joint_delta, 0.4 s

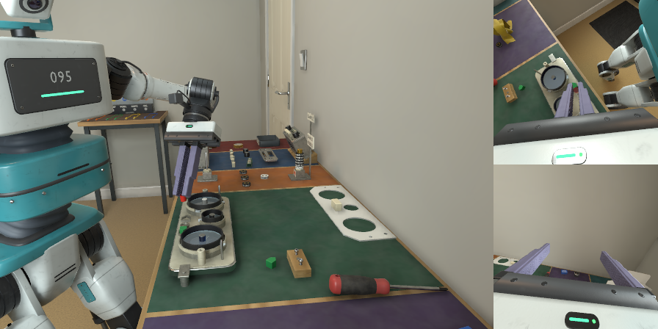R joints 41 53 26 139 -103 83 17, 427 -273 496, 91 41 -7, 42 -90 11, 128. L joints 51 65 -55 135 91 -68 153, 331 112 114, 5 -56 -83, -100 -2 -4, 13. Torso joints 336. Base. Camera 737 -504 395, -35 89 -29, 93 36 -3

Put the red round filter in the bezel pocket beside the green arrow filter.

L435505463487429553517496 B500500500
